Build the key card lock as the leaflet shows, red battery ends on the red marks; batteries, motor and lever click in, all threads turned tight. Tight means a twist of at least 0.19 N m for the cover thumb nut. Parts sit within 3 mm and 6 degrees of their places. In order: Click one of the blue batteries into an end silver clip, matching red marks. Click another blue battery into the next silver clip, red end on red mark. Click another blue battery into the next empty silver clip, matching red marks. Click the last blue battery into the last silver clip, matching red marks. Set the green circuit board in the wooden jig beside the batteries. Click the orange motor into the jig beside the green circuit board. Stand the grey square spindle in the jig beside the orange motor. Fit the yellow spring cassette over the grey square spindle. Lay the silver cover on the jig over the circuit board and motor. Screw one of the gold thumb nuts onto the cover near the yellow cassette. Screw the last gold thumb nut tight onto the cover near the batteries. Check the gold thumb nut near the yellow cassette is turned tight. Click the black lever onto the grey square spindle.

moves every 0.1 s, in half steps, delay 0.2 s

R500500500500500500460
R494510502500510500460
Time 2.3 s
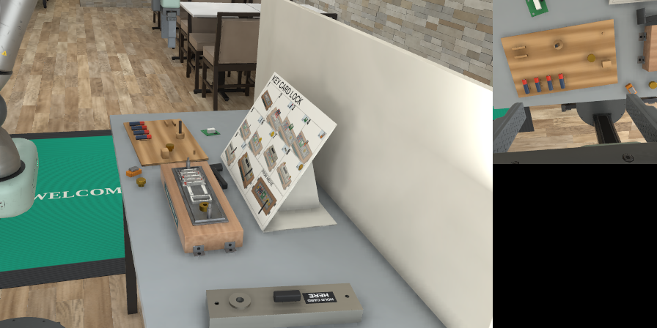C525 R449582620500600500529500404110e381525560

R487528505500526500477
R477550508500546500500
R467570510500566500500
R460584513500578500500
R456590514500584500500
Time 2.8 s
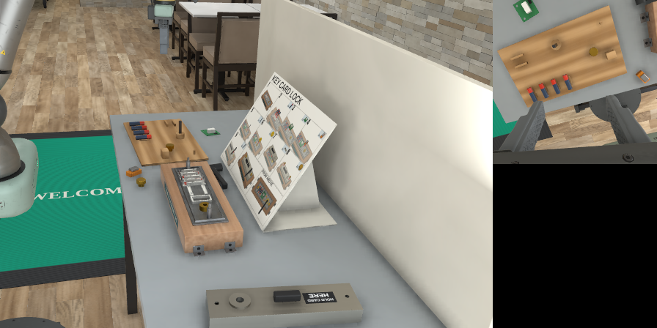C525 R444593622500600500495500400066e378524561

R456590514500586500500
R458590513500586500500
R458592513500584500500
R460590513500580500500
R469574509500564500500
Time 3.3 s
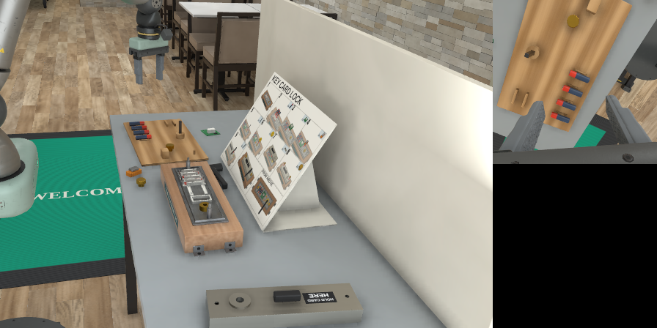C525 R434616625500600500429500429066e376524564

R481554507500538500500
R492530503502518499500
R498510501
hold
hold
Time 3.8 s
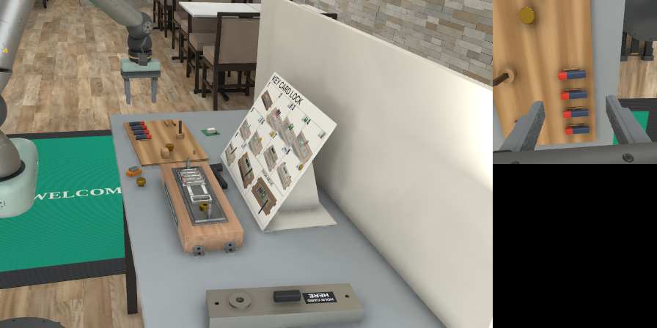C525 R428631627500600500407500464066e377526569

hold
R500502500
R500520500
R502544499
R504572499
R506590498497500499500
R504588501
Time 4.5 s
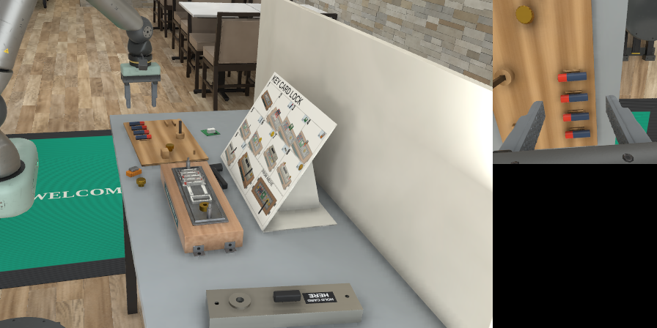C525 R428638627500600500407500464066e381528572

R502576499
R501558497
R502538499
R500518500
hold
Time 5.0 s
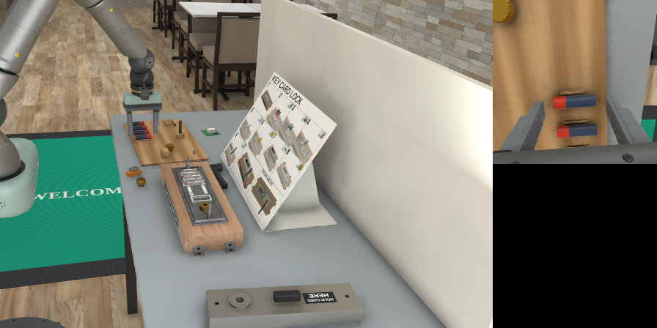C525 R429659627500600499407500464066e389535580

hold
R500500500500500500460
R500500500500500500460
R500500500500500500460
R500500500500500500490
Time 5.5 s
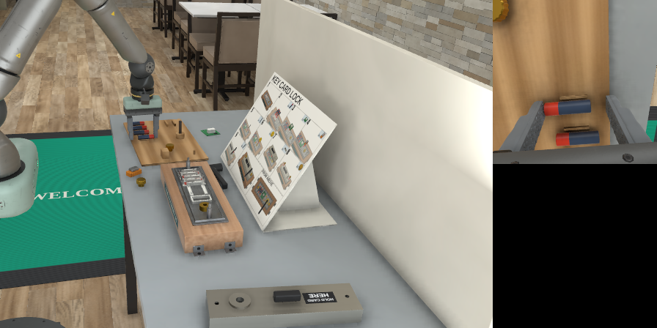C525 R429660627500600499407500464049e389535580

R500500500500500500490
R500500500500500500490
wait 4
R500476500e496490482
R501446497
R508414486
R518398472
R533404443501502502500
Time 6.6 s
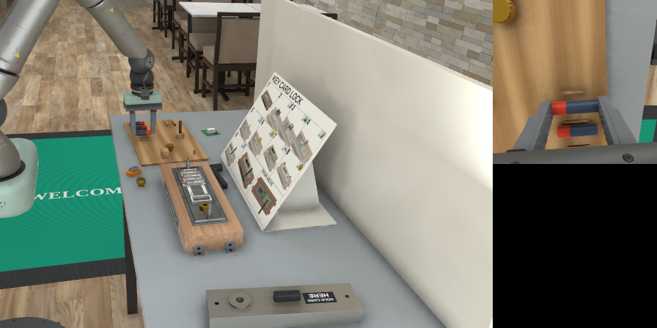C525 R429652626501600499407500464049e385531574

R546426417501504502500
R557458400
R561484393498502501500
R564498389498504501500
R566500389
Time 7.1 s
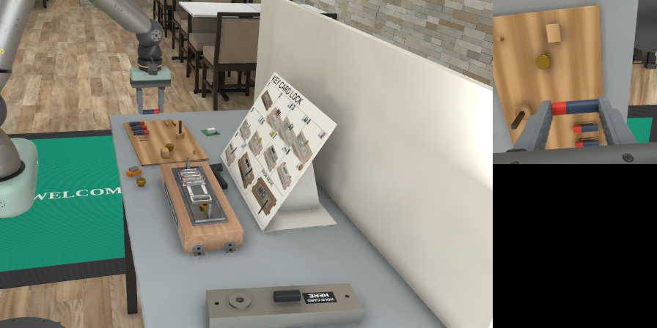C525 R441632606500600500406500466049e379525560

R564502389499502498500
R564502389499504498500
R563500388500504500500
R564504389
R562516395500502500500
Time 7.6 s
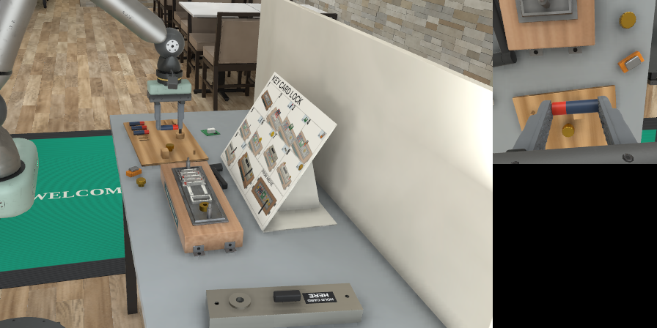C525 R457632578500600500405500469049e384526554

R553528406499504498500
R536538440
R516538475e529516485
R504524492
R501508497
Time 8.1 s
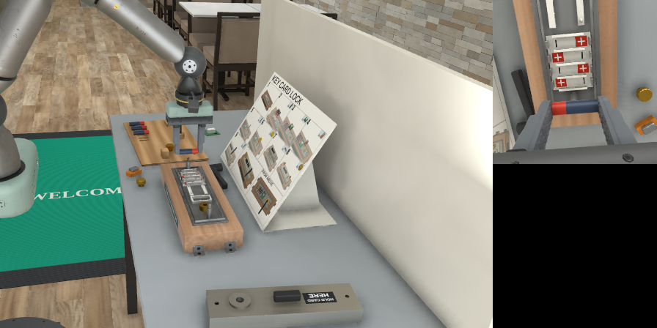C525 R472638552500600500404500471049e396531547

hold
hold
R498516501
R498534501501500502500
R501534502
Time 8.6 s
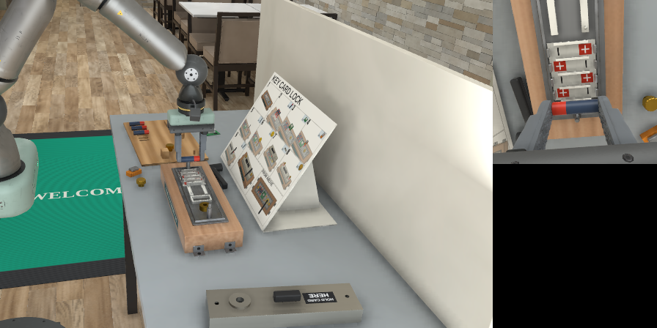C525 R473641551501600500404500471049e398532546

R500522500
R498510501
R500504500500500500510
hold
hold
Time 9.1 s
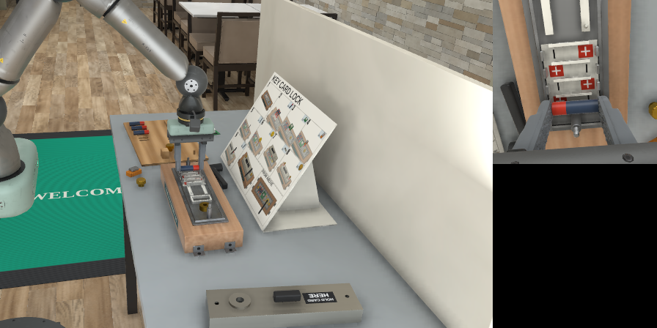C525 R473648551500600500404500471049e401534546

hold
R500496500
R500484500
R500472500
R500476500
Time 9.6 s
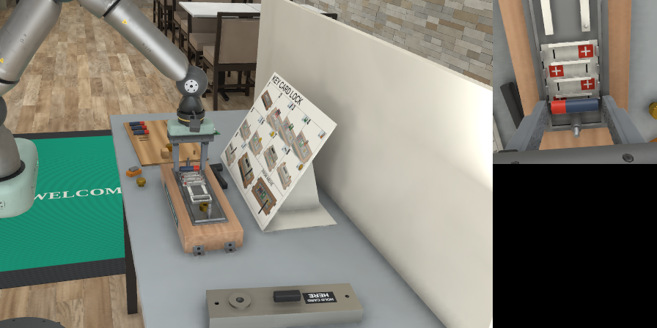C525 R473647551499600500404499471059e401534546

R500488500
hold
hold
R500500500500500500467
hold
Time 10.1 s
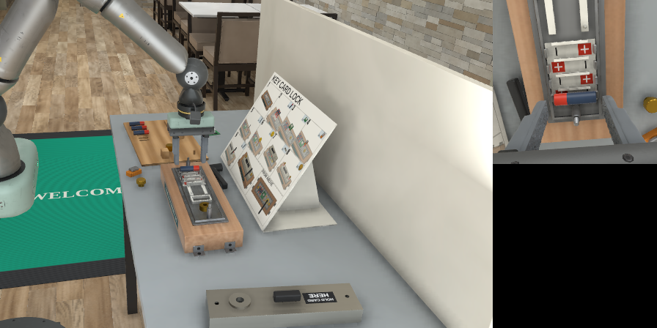C525 R473643551499600500404500471059e399533546

hold
hold
R500502500
R500512500
R500524500
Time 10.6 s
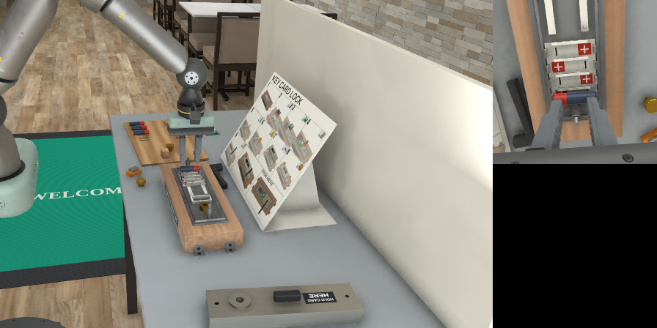C525 R473643551499600500404500471026e399533546

R500526500
R500522500
R498520501
R498514501
hold
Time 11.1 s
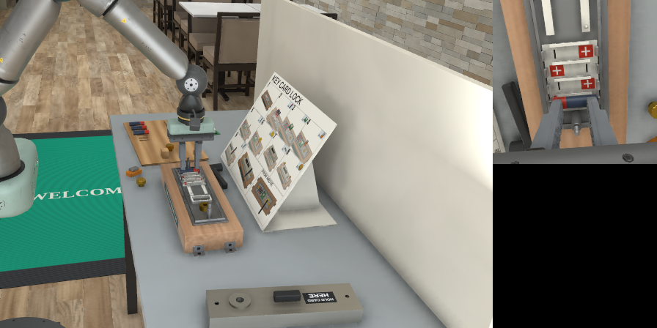C525 R473647551500600500404500471026e401534547

hold
R499490503
R496464508
R484430527
R470416551500500500540
R457434580500498500500
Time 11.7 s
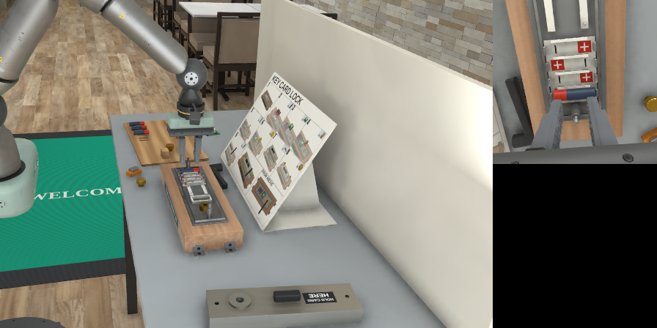C525 R471639554500600500404500471026e396531547

R446464598
R441486607500498500500
R440496609500496500500
R440500609
R440500609500498500500
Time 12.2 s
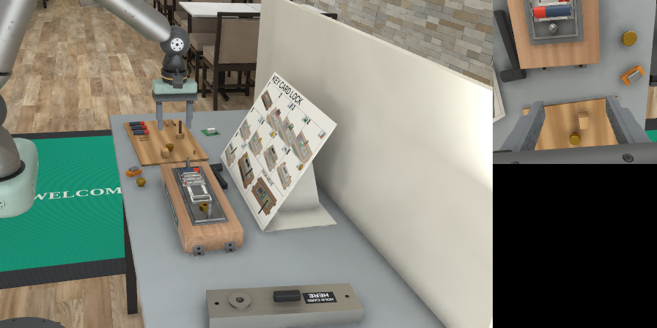C525 R458629577500600500405500469066e384525553

R440500609500498500500
R440500609500496500500
R440500609
R440504609501498502500
R441518607501498502500e509512537
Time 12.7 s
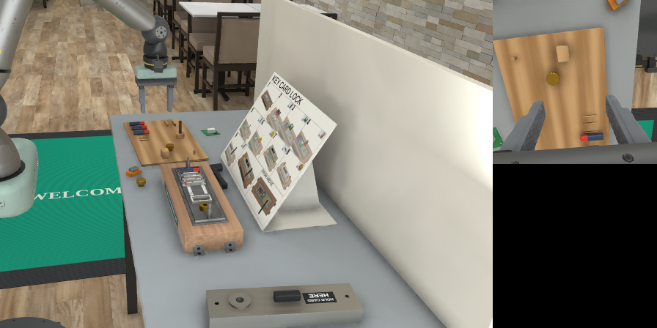C525 R439629611500600499406500466066e378525563

R445536601
R456564578502498499500
R470584553
R486574526500498500500
R495552508
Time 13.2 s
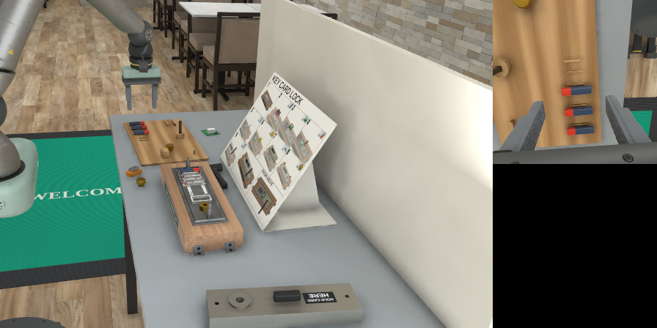C525 R426640634500600500406500465066e381529573

R498526501
R502508499
hold
R500500500
R500504500
R500522500502500499500
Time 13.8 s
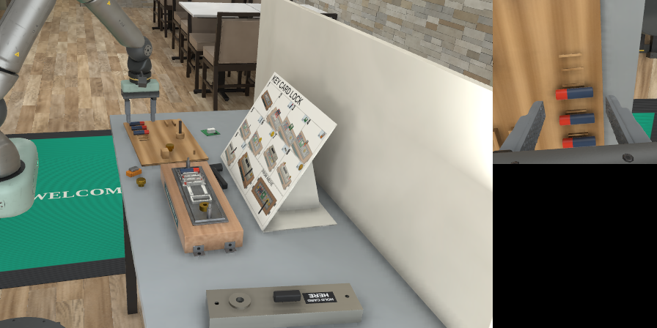C525 R425650636500600499407500464066e385533580

R501540502
R503544501
R502538499
R500522500
hold
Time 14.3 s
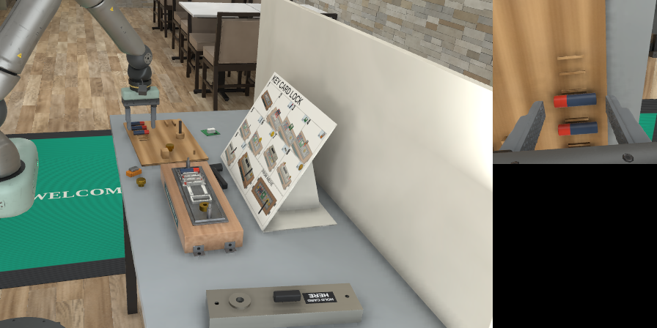C525 R426658636500600500407500464066e389537583

hold
R500500500500500500460
R500500500500500500460
R500500500500500500460
R500500500500500500490
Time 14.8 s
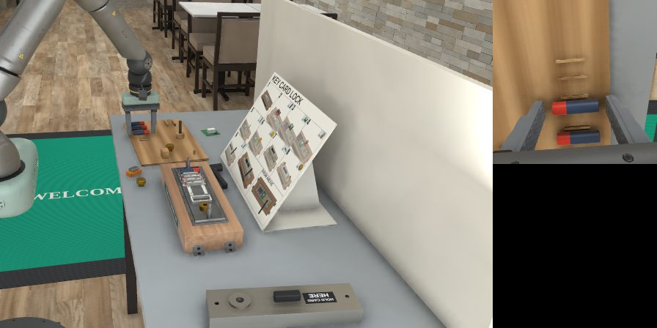C525 R425660636500600500407500464049e389537584

R500500500500500500490
R500500500500500500490
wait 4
R500474500
R501446496500496500500
R506416483500484500500
R518398468500470500500
R532410442500444500500
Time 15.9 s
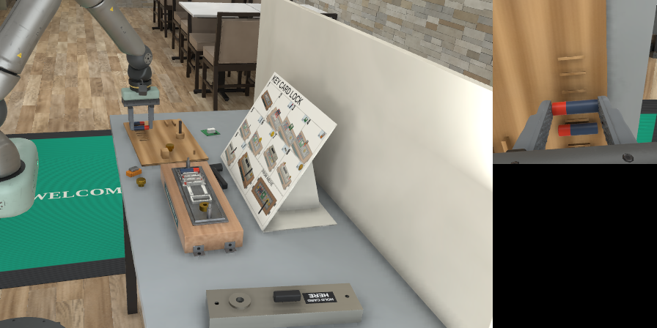C525 R426652635500600500408500461049e385532578

R545440418498420501500
R551472407499410503500e507488438
R550492405498406501500e515494443
R552498404500404500500
R552500404500404500500
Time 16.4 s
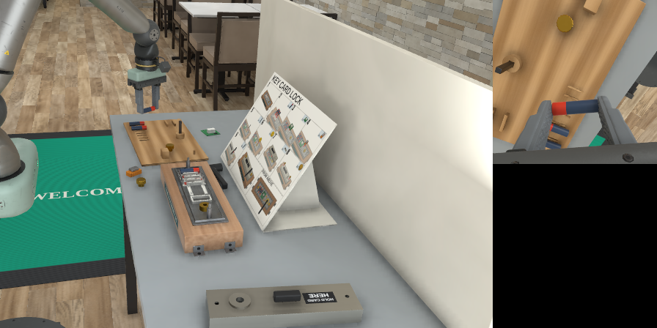C525 R437634616500600500451500413049e383526560

R552502402500406500500
R552500404500404500500
R552500404499404498500
R552500404499406498500
R550500405498406501500
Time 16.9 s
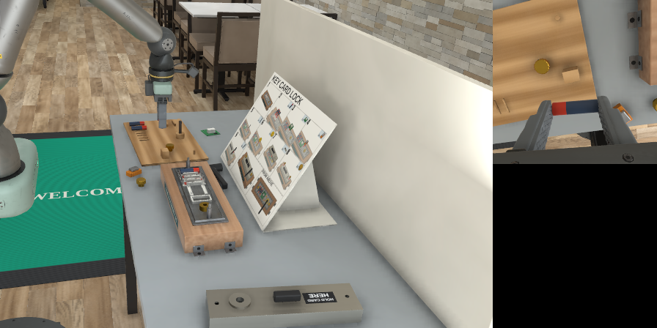C525 R451634589500600501540501408049e387526547

R552500404498404501500
R550502405500404500500
R550504405499406498500
R551516407499408498500e531528433
R545530418500416500500
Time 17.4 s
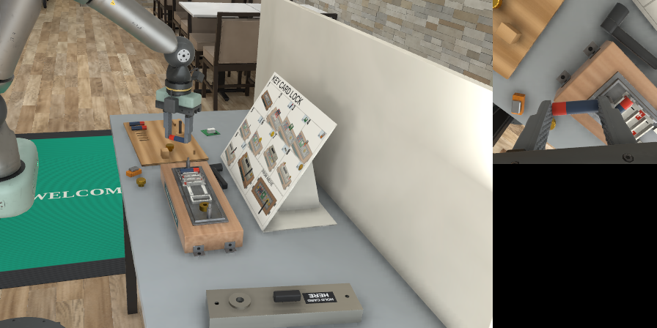C525 R466634562500600500597500476049e394530533

R529540445500444500500
R513540476499474498500
R504524494
hold
hold
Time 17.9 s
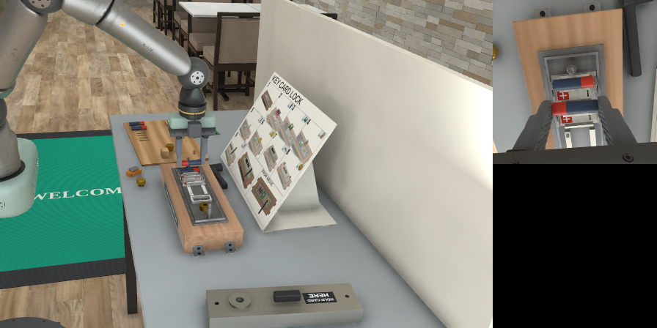C525 R474643546500600500596500529049e401537522

R499512503501500502500
R499522503
R500522500
R500516500
R500508500
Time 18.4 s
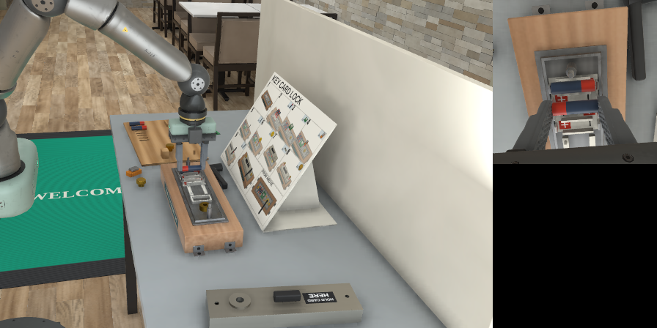C525 R474647547499600500596500529049e403539522

R500502500500500500510
R500502500
hold
hold
R500498500
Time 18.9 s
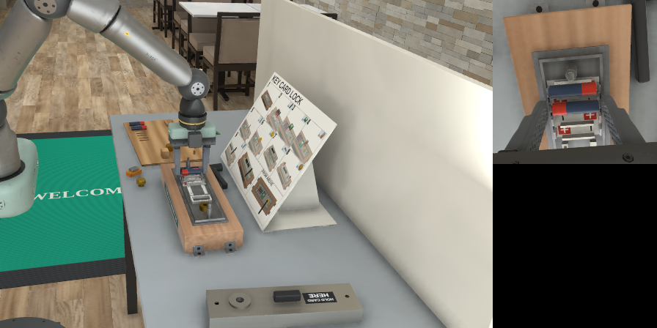C525 R474648546499600500596500529059e403539522

R500484500
R500472500
R500476500
R500488500
R500496500
hold
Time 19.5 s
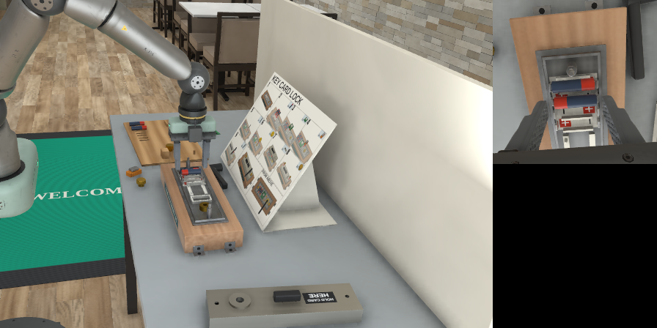C525 R474644546500600500596500529059e401537522

R500500500500500500467
hold
hold
hold
R500502500
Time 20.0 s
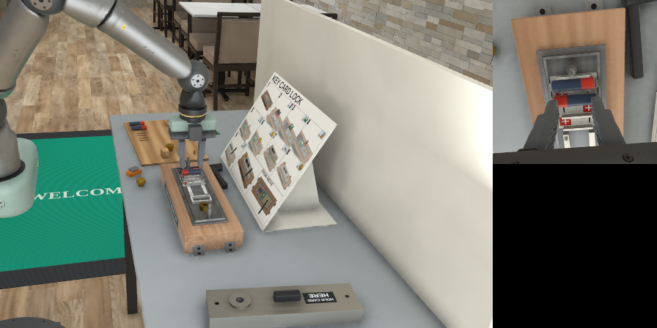C525 R474643546500600500596500529026e401537522

R500512500
R500524500
R500528500
R500522500
R500516500
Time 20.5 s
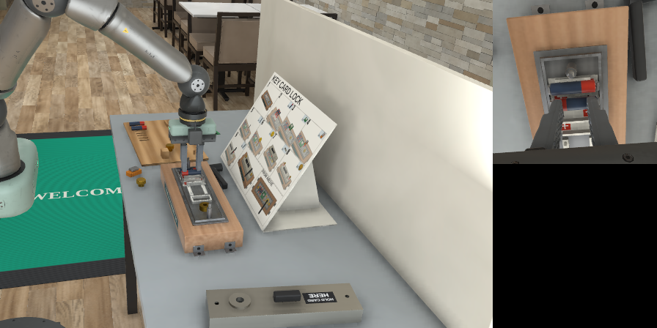C525 R474647546500600500596500529026e403539522

hold
hold
R498492501
R496468508
R484438531
R470426558500498500540
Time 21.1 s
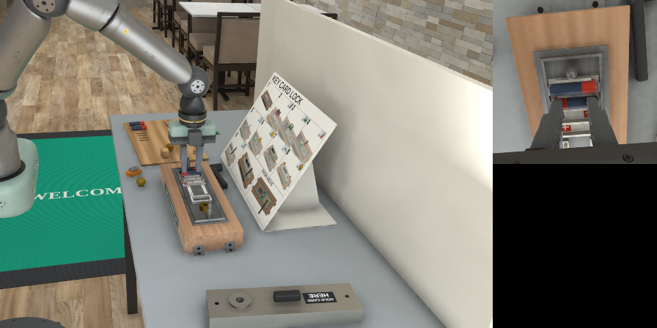C525 R474644547499600500596500529026e401537523

R456444584
R447470600500498500500
R444490608500498500500
R444498608500498500500
R444500610
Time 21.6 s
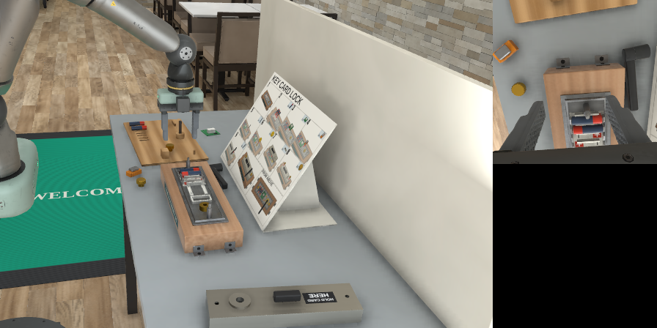C525 R461632570500600500595500530066e392529534

R442500610500498500500
R442500609500496500500e502500535
R444500608
R444500608501498502500
R442500610
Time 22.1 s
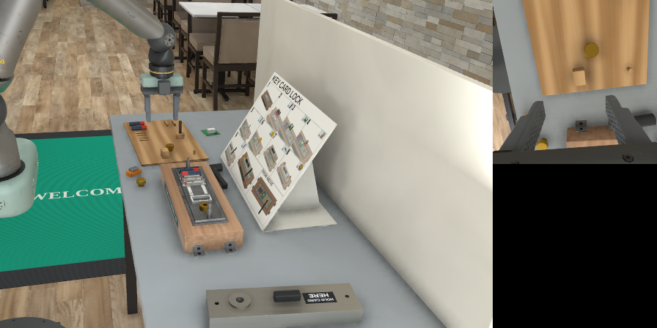C525 R445632601500600500595500532066e390528545

R444500608502498499500
R444502608
R444512608500498500500
R448528602500496500500
R458554583
